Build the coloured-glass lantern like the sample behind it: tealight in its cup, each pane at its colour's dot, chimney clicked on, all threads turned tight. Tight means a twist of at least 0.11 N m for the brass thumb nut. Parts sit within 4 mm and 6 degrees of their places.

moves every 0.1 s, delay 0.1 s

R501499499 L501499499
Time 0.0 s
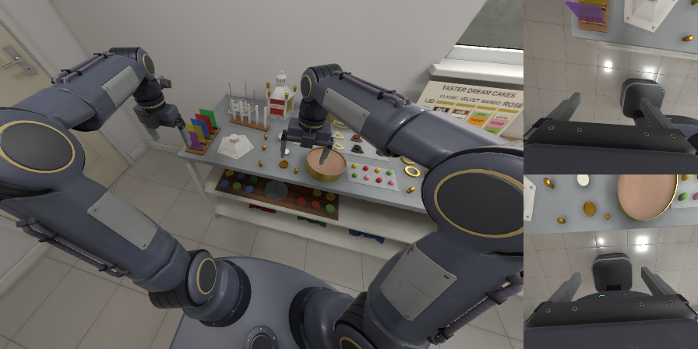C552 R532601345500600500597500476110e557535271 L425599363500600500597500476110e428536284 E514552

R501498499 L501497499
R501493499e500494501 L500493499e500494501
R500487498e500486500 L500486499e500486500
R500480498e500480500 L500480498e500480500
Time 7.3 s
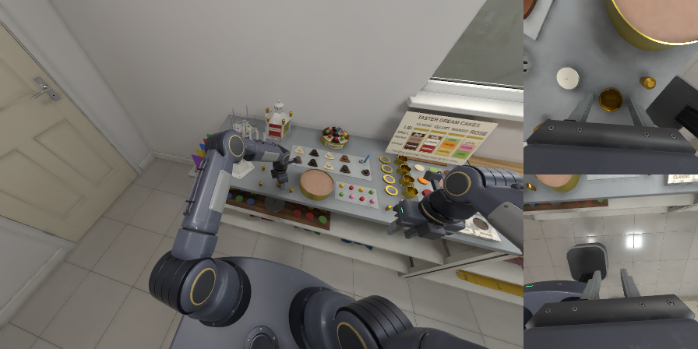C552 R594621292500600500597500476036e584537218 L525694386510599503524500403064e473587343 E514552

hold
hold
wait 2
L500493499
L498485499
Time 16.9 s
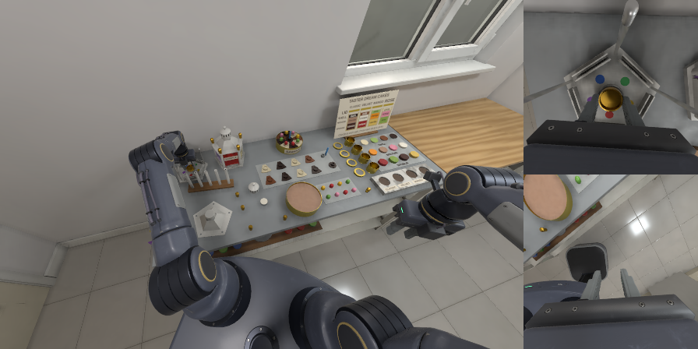C552 R594621292500600500597500476036e584537218 L399690410497600510598501521043e419594338 E514552

L500500499
hold
hold
L500499499500500500510
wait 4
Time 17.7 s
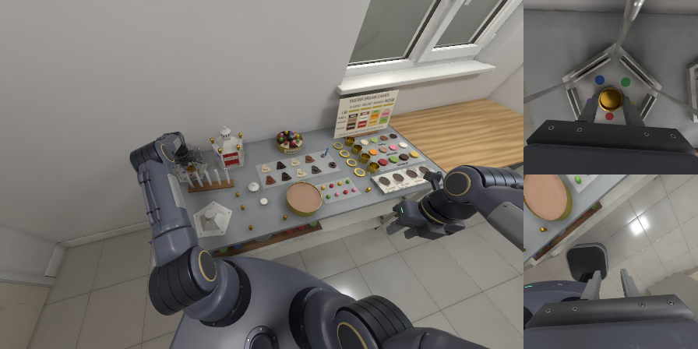C552 R594621292500600500597500476036e584537218 L399691410497600510598501521043e419595338 E514552

hold
L501495499
L501488499
L501476499
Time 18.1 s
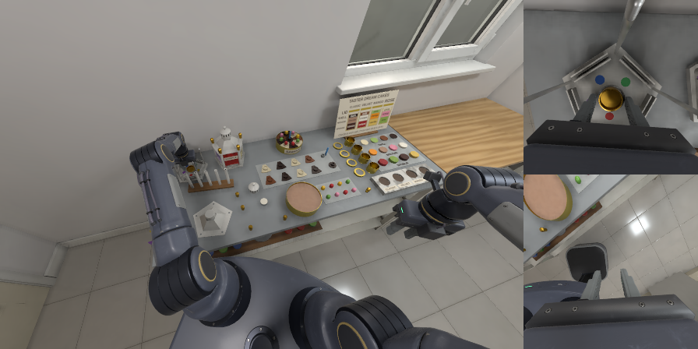C552 R594621292500600500597500476036e584537218 L399691410497600510598501521053e419595338 E514552

L500461499
L500447500
L500438499
L503434498499501500507
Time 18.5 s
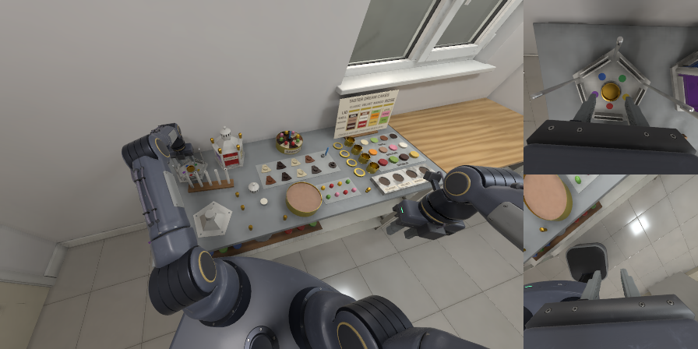C552 R594621292500600500597500476036e584537218 L399676410497599510598501521053e420586336 E514552

L507434496499504500500
L520447489499507500500e505467483
L537463481499511500500
L552485474499514500500
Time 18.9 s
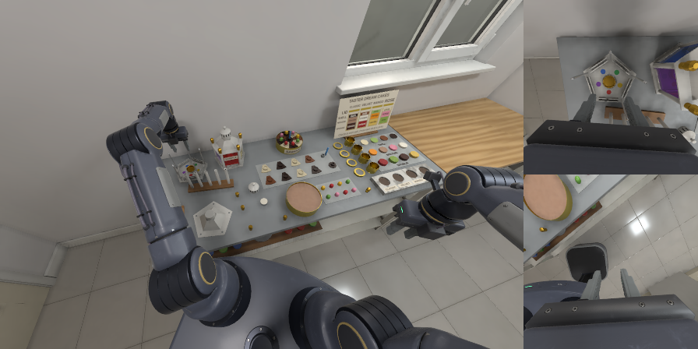C552 R594621292500600500597500476036e584537218 L402651409498600509599501516060e422572330 E514552

L560500470499516500500
L561509469498517500500
L562511468498519499500
L560511469498520499500
